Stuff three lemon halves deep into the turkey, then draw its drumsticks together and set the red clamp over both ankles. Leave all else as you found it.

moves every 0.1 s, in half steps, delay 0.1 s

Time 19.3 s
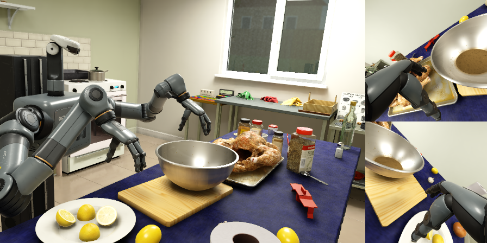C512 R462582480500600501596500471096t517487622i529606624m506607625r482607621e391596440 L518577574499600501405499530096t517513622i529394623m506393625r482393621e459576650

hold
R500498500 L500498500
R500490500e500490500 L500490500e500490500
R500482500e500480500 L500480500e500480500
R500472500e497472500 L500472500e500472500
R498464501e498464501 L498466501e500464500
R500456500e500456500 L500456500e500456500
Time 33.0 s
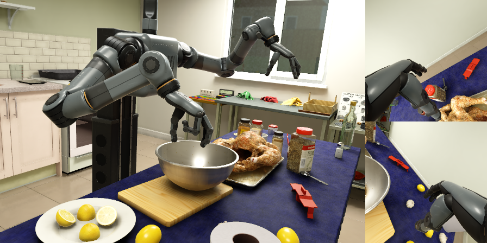C512 R508554455500600500598500479066t517506624i527588625m506590625r487540566e411544486 L608511580499600501410499543096t517513622i529394623m506393625r482393621e559510664

R414566496498490501500m500499500
R410566501498490501500m500500501
R411566506501490502500
R411566506501490502500
R411566503500490500500e470500576
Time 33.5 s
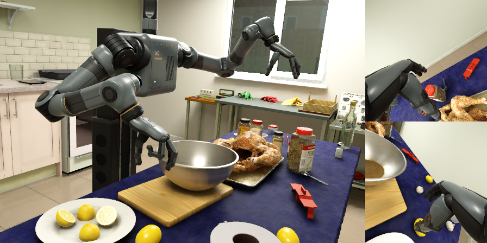C512 R485572454500600500599500488069t517504624i527589625m506590625r487540567e395545507 L608511581499600501410499543096t517513622i529394623m506393625r482393621e559510664

R411566503500490500500e479502574
R412564505501490502500e479494562
R416562506501492502500
R427554503500492500500
R441544502500494500500
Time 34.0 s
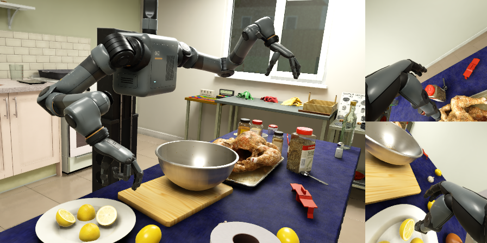C512 R461589455500600500600500496069t517504624i527589625m506590625r487540567e388544525 L608511580499600501410499543096t517513622i529394623m506393625r482393621e559510664

R466524501501496502500
hold
R500500500
hold
R500502500
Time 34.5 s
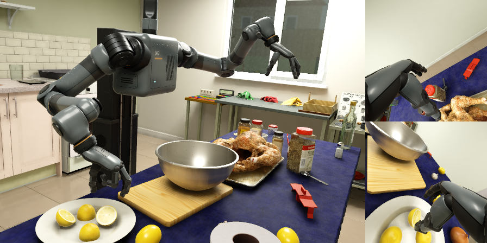C512 R455593455500600500600500499069t517504624i527589625m506590625r487540567e387543528 L608511580499600501410499543096t517513622i529394623m506393625r482393621e559510664

R499516496
R498534491
R499548488
R500556490
R499554493
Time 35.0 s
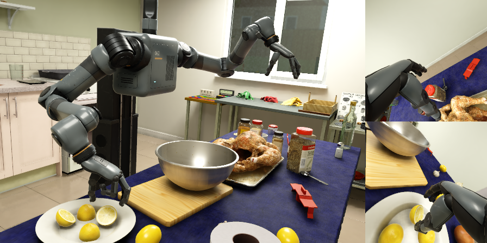C512 R455603453500600500600500499069t517504624i527589625m506590625r487540567e389545527 L608511580499600501410499543096t517513622i529394623m506393625r482393621e559510664

R500548497
R499540498
R500530500t500502500m500498500
R500518500t500508500i500495499m500492499
R500508500t500512500i499491499m500488499
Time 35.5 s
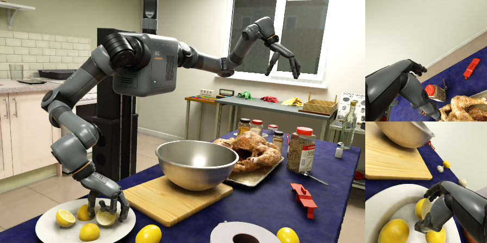C512 R455612453500600500600500499067t517505624i527589625m506588625r487540567e391547526 L608511580499600501410499543096t517513622i529394623m506393625r482393621e559510664

R498504501t500511500i499489500m500488500
Rt500505500m500497500
Rt500501500i500501500r500500499
Rt500505500i500501500m500498499r500500497
Rt500508499i500499500m500496499
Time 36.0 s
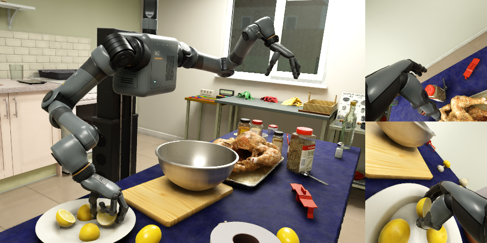C512 R455613453500600500600500499050t517514624i527580625m506580625r487540566e391548526 L608511580499600501410499543096t517513622i529394623m506393625r482393621e559510664

Rr500500497
Rt500510499i500494500m500492499r500500497
Rm500491499r500500497
Rr500500497
Rt501510498i500496499r500500497
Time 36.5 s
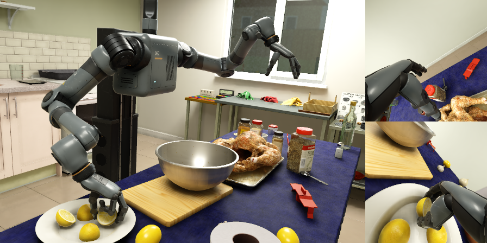C512 R455613453500600500600500499045t517516624i526577625m506578625r487540561e391548526 L608511580499600501410499543096t517513622i529394623m506393625r482393621e559510664

R500498500
R500484500r500501498
R501466502
R511446504500496500500
R522434508499494498500t500510499r500501499
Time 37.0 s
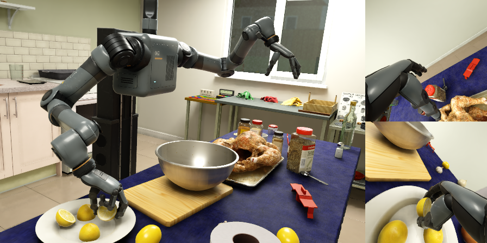C512 R455608453500600500600500499044t517516623i526577624m506578625r487541558e390547527 L608511580499600501410499543096t517513622i529394623m506393625r482393621e559510664

R535428513500490497500
R552428518503484498500
R567430519503482498500
R577434518502482496500
R586440517502480496500
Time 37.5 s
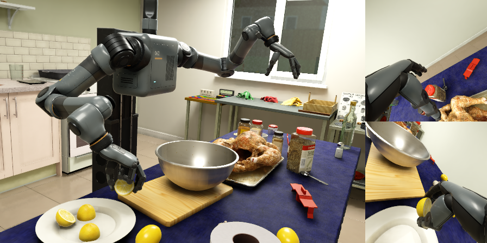C512 R468589457502600501599498512045t517516623i526577624m506578625r487542557e389544521 L608511580499600501410499543096t517513622i529394623m506393625r482393621e559510664

R591444513503482498500
R593448512503482498500e542514430
R594450513502482496500e549514432
R590456521502484496500
R590462531500486497500
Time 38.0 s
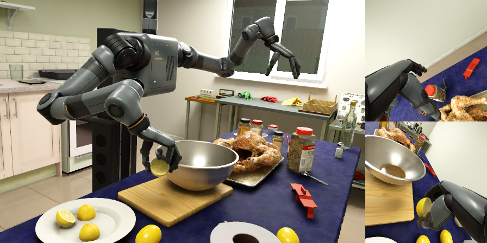C512 R495574462504600504595495530045t517516623i526577624m506578625r487542557e401547500 L608511580499600501410499543096t517513622i529394623m506393625r482393621e559510664

R589468543500486497500
R588472551502486496500
R585476558502488496500
R587480560500488497500
R585480561500488497500
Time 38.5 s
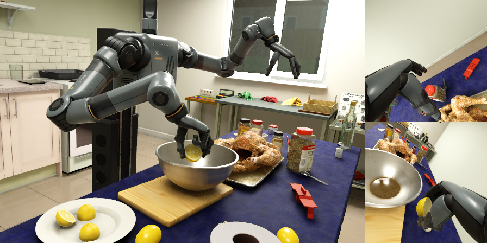C512 R517568475505600506591493540044t517516623i526577624m506578625r487542557e412548489 L608511580500600501410499543096t517513622i529394623m506393625r482393621e559510664

R583478562502488496500
R577478567502488496500e571512478
R569478573502488496500
R559478583502488496500
R551480589502486496500
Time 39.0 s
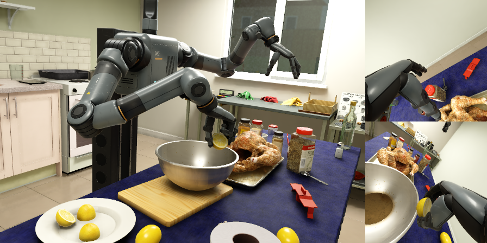C512 R537562493507599508586490550044t517516623i526577624m506578625r487542557e431550481 L608511580499600501410499543096t517513622i529394623m506393625r482393621e559510664

R547480593502486496500
R543478595502488496500
R542478597502488496500e569510507
R539478596500486497500e573508512
R535476597503484498500e572504515
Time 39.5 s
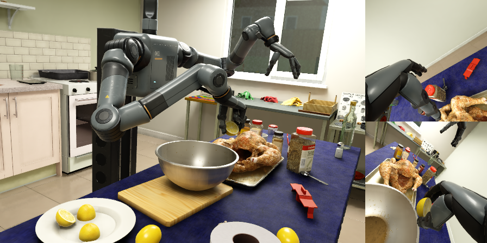C512 R549556518508599510579488560044t517516623i526577624m506578625r487542557e449551480 L608511580500600501410499543096t517513622i529394623m506393625r482393621e559510664

R527474598503484498500e568502516
R520474601502482496500e566502520
R516474599502482496500
R515486592502482496500
R516504583502482496500
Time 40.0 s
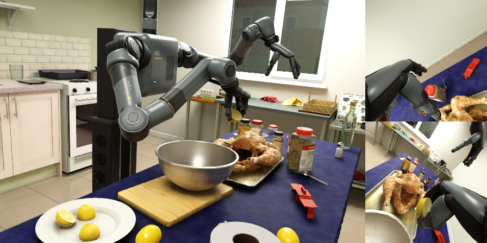C512 R556550545509599512568485572044t517516623i526577624m506578625r487542557e468552485 L608511580499600501410499543096t517513622i529394623m506393625r482393621e559510664

R521532570505480496500
R526558553505482496500
R528578539503482498500
R530590532502482496500
R530594530502484496500
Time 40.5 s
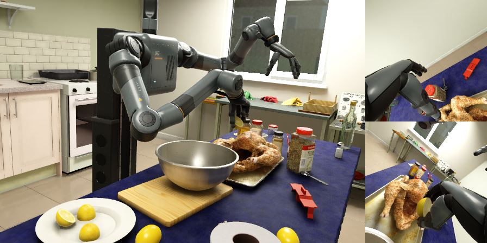C512 R562563561508598516554482582044t517516623i526577624m506578625r487542557e476553491 L608511581499600501410499543096t517513622i529394623m506393625r482393621e559510664

R529592528502484496500
R526578523503486498500
R519562518503490498500m500492498r500501499
R510536510500494497500
R502512503
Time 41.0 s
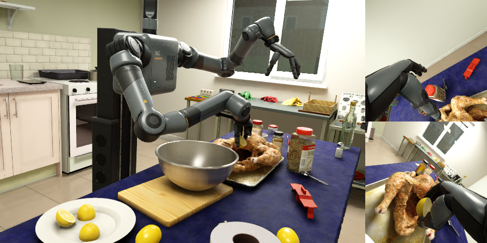C512 R569584567509598519543479588044t517516623i526577624m506577625r486543557e478555496 L608511581499600501410499543096t517513622i529394623m506393625r482393621e559510664

hold
hold
R503514508
R507530515
R509544521500502500500
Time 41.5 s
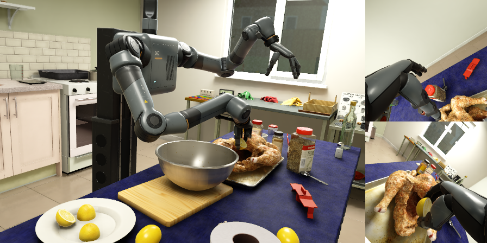C512 R570587569509598519542479588044t517516623i526577624m506577624r486543556e479556498 L608511580499600501410499543096t517513622i529394623m506393625r482393621e559510664

R508548524
R506546518e501512524
R505540514t500508500i500498500m500495499
R503534508t500503500i500499500m500498500
R501524504t500499500i500501500m500501500
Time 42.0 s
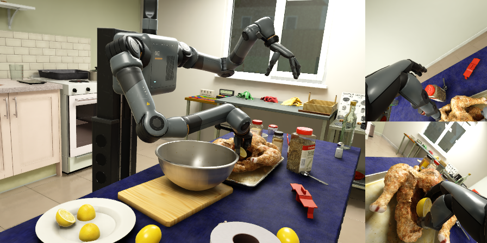C512 R572599573509598518543479588045t517515624i526577624m506577625r486543556e480558504 L608511581499600501410499543096t517513622i529394623m506393625r482393621e559510664

R500512500i500501500
R498502501t500499500i500502500m500502500
R497500500t500498500i500503500m500503500
R497498500t500495500i501506500m500507500r500499502
R499496498t501494500i501507500m500509500r500499505
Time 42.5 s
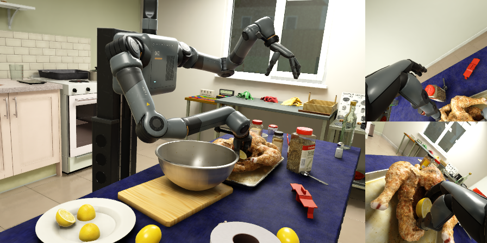C512 R571600573510598518543479588051t516512623i527580624m506579625r486543556e479558504 L608511580499600501410499543096t517513622i529394623m506393625r482393621e559510664

R499494498m500509500r500499505
Rt500498500m500509500r500499505
Rr500499505
R500498503r500499504
Rt500501500m500505500r500499503
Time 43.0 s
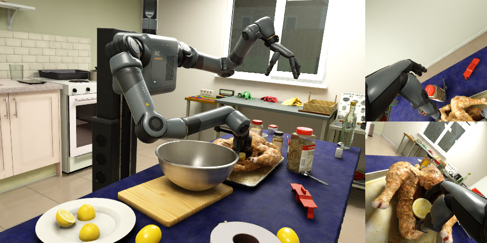C512 R571599572510598519543479588062t517507623i527586624m506586624r487541564e479558503 L608511580499600501410499543096t517513622i529394623m506393625r482393621e559510664

R500496503t500498500i500502500m500507499
R498482497498500501500t500498500
R495462491497500502500m500506500
R488438481497502502500m500500501
R480424470495506504500t500502500i500498500m500497501
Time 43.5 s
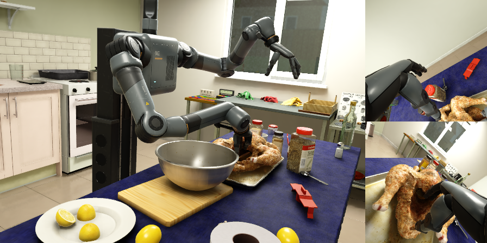C512 R570594571509598517544480588068t517506623i527588624m506594624r487540566e479558502 L608511581499600501410499543096t517513622i529394623m506393625r482393621e559510664

R471414462495508504500m500495500
R464412457497510502500m500495500
R460416452497512502500t500502500i500499500m500499500
R460424448498512504500t500501500m500497500
R459442438498512504500m500498500e464494467
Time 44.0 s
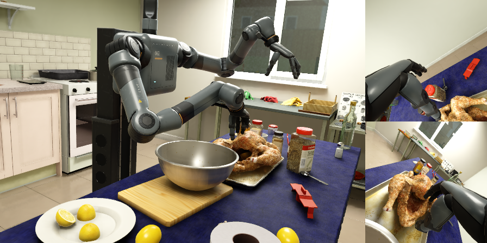C512 R561569559508599513553484583062t517508623i527586624m506588625r487540566e473554491 L608511581499600501410499543096t517513622i529394623m506393625r482393621e559510664

R460462425498512504500e453494468
R460482412498512504500t500499500e440492465
R460494402497512502500e430490465
R460502399497512502500
R459504401498512504500
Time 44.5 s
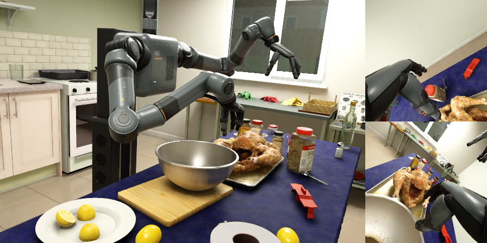C512 R551564538508599511562487578062t517507623i527586624m506586625r487540566e460553484 L608511580499600501410499543096t517513622i529394623m506393625r482393621e559510664

R457504402500512503500
R454504404498510501500
R451504404497510502500
R448504406498510504500e431482495
R447502405498510504500e433484501
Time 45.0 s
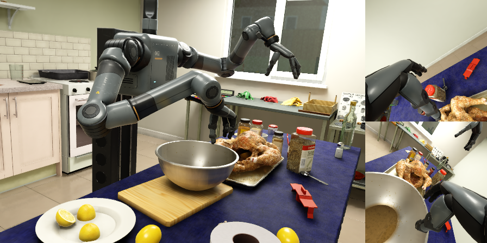C512 R537565509507599509570489570062t517507623i527586624m506586625r487540566e435547478 L608511580499600501410499543096t517513622i529394623m506393625r482393621e559510664

R447504405498510504500e437484503
R443506410498510501500
R441508417498510501500
R430514425498510504500
R421520434498510504500
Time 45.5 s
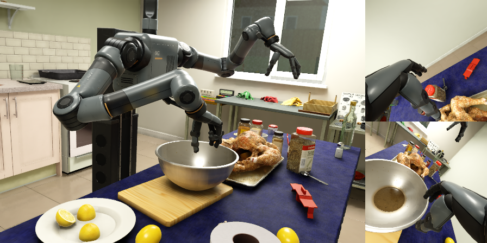C512 R521567486506600507577491563062t517507623i527586624m506586625r487540566e418543481 L608511580499600501410499543096t517513622i529394623m506393625r482393621e559510664

R414524445497510502500
R411526450497510502500
R408528453500510503500
R408530453500510503500
R408530453498510504500
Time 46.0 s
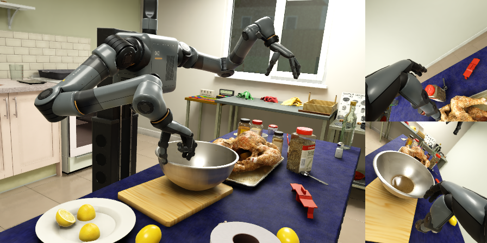C512 R499574473505600505582493557062t517507623i527586624m506586625r487540566e403541491 L608511581499600501410499543096t517513622i529394623m506393625r482393621e559510664

R409532451498510504500
R411534450498512504500
R412534452498514504500
R412536452498514504500
R412538449497512502500
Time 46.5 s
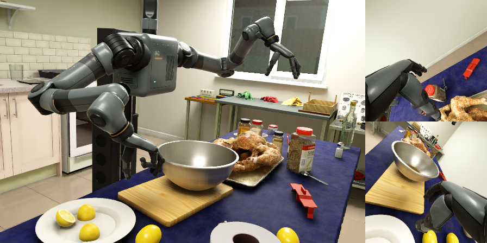C512 R475582459503600503588496547062t517507623i527586624m506586625r487540566e391539503 L608511580499600501410499543096t517513622i529394623m506393625r482393621e559510664

R416540446497512502500
R422542444498514504500
R430546443498514504500
R439548441497512502500
R451542450498508501500
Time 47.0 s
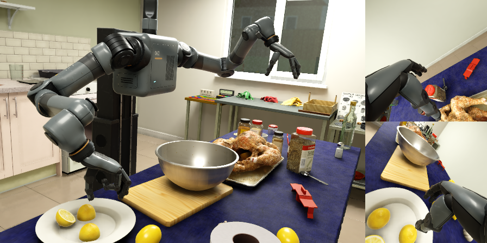C512 R454594444501600501593499536062t517507623i527586624m506586625r487540566e389538508 L608511581499600501410499543096t517513622i529394623m506393625r482393621e559510664

R462532461498506501500
R480518477498504501500
hold
R500500500
hold
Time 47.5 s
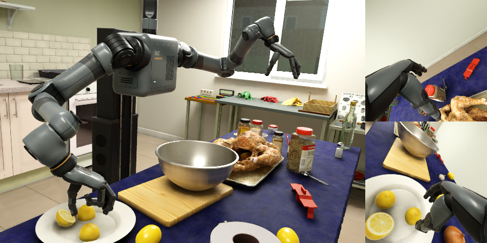C512 R447600437500600500595500532062t517507623i527586624m506586625r487540566e391539505 L608511581499600501410499543096t517513622i529394623m506393625r482393621e559510664

R500502500
R500514500
R497528500
R497538500
R499542498
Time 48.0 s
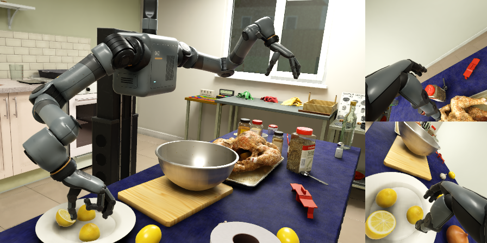C512 R447604437500600500595500532062t517507623i527586624m506586625r487540566e391540505 L608511580499600501410499543096t517513622i529394623m506393625r482393621e559510664

R500542500
R500538500
R500530500
R500522500t500503500i500497500m500497500
R500514500t500509500i499491500m500492500
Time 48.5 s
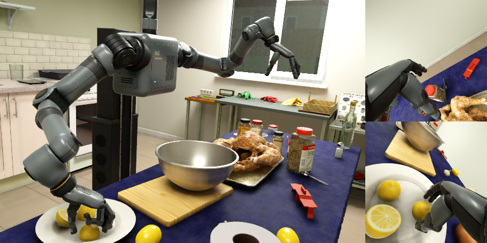C512 R447614437500600500595500532062t517507623i527585624m506586625r487540566e394543505 L608511580499600501410499543096t517513622i529394623m506393625r482393621e559510664

R500508500t500513500i499488500m500488500
Rt500503500i500499500m500499500
Rt500505500i500498500m500498500r500500498
Rt501509499i500496500m500498499r500500497
Rt501510499m500495499
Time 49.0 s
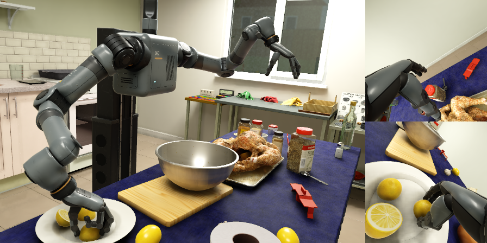C512 R447615437500600500595500532045t517516624i526578625m506578625r487540565e395544505 L608511581499600501410499543096t517513622i529394623m506393625r482393621e559510664

Rt501510499i499493499m500495499r500500497
Rm500495499r500500497
Rt500510499i499493499m500495499r500500497
Rr500500497
hold
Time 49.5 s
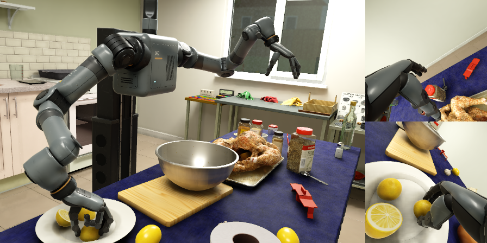C512 R447615437500600500595500532041t516518624i526576625m506576624r487540560e395544505 L608511580499600501410499543096t517513622i529394623m506393625r482393621e559510664

R500496500t501510498r500501498
R500482500
R502464503
R509446511500498500500r500501498
R516434521500496500500
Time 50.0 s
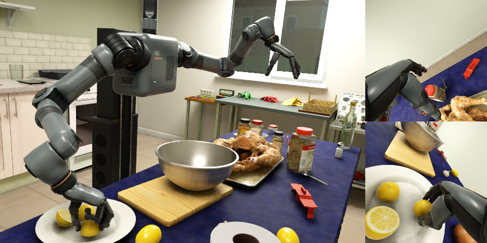C512 R448608438500600500595500533041t516519623i526576625m506576624r487541558e393542506 L608511580499600501410499543096t517513622i529394623m506393625r482393621e559510664

R530428532502494499500
R541428544503490498500
R553434552503488498500
R563440555503488498500
R571448556503488498500
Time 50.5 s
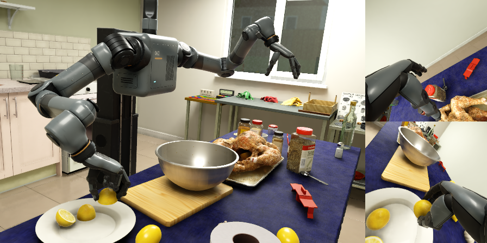C512 R458592448502600501592498540041t516519623i526576625m506576624r487542556e389539508 L608511580499600501410499543096t517513622i529394623m506393625r482393621e559510664

R577454554503486498500
R583458552503486498500
R586460552503486498500
R588462551504486495500
R586464550504488495500
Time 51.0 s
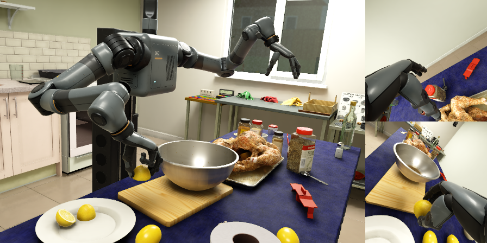C512 R482579464504600504585495552041t516519623i526576625m506576624r487542556e393540501 L608511580499600501410499543096t517513622i529394623m506393625r482393621e559510664

R588466548502488496500
R591468549502488496500
R592470547503490498500
R594470546503490498500
R592470547502490496500
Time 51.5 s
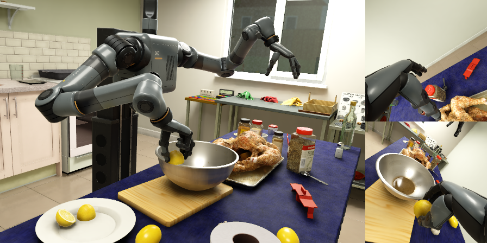C512 R504571476505600507580492560041t516519623i526576625m506576624r487542556e403542491 L608511580500600501410499543096t517513622i529394623m506393625r482393621e559510664

R589472553502490496500
R582478560502490496500
R574484569502490496500
R568490579502490496500
R562496586502490496500
